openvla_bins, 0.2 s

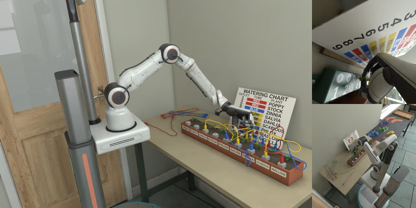R 514 184 1473, 8 88 -48, 99 -10 -2, 0, tips 23 51 155, 28 78 157, 9 64 89, -15 61 80, -31 60 72. Base. Camera 1558, -10 -94 -33

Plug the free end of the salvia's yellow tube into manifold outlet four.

128 128 128 128 128 128 0 128 128 128 128 128 128 128 128 128 128 128 128 128 128 128 128 128 128
